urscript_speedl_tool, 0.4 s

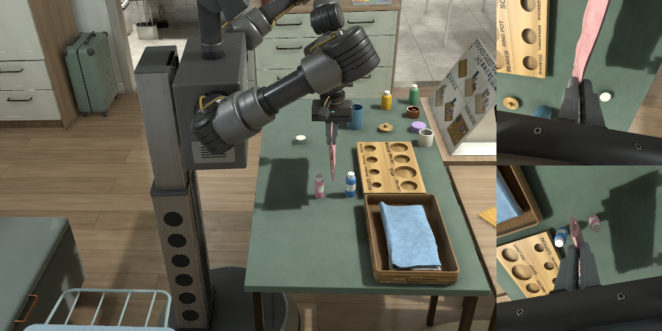R 190 849 1363, 1 100 0, -99 1 16, 5. L 226 848 1577, 0 100 0, -99 0 16, 4. Base. Camera 1081, -3 56 83, 100 6 0

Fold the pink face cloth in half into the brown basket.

speedl(in_tool([0.002, -0.001, 0.001, 0.00, 0.00, 0.00]), a=5) # right
rq_move(246) # right
speedl(in_tool([0.000, -0.001, 0.001, 0.00, 0.00, 0.00]), a=5) # left
rq_move(252) # left
set_base([0.000, 0.000, -0.544])
